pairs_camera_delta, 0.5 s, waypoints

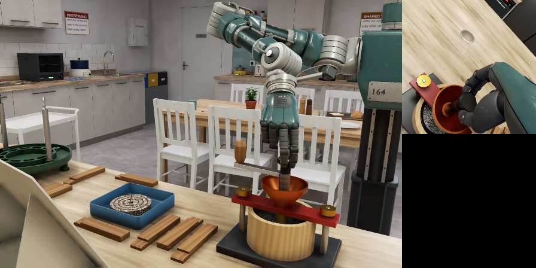R 184 52 752, 5 97 26, -22 26 -94, 29, tips 12 24 124, 24 67 125, 7 70 125, -10 43 56, -22 42 51. Base. Camera 1357, 1 -97 -24

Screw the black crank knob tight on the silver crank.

position x=-2 y=+2 z=-1 rotation rx=+0.0 ry=+57.7 rz=+16.0 grip=-15 thumb thumb_x=+8 thumb_y=+34 thumb_z=-13 index index_x=-2 index_y=-13 index_z=-4 middle middle_x=-1 middle_y=-17 middle_z=-6 ring ring_x=+0 ring_y=+0 ring_z=+0 little little_x=+0 little_y=+0 little_z=+0 | base forward=+0 left=+0 turn_left=+0.0
